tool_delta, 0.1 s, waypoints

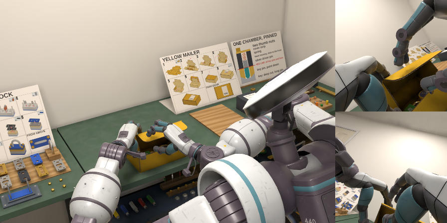R -93 806 1358, -71 44 55, -29 -89 35, 41, tips 21 27 153, 30 88 155, 5 89 154. L -167 850 1422, 18 75 64, -2 65 -76, 70, tips 23 -15 151, 29 -106 155, 6 -106 155. Base. Camera 1849, -2 45 89, 100 5 0

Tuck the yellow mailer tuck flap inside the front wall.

R499499501500500500499t500499500i501501500m500500500 L501505507500501499514t506514500i501501499m500500500 B500500500
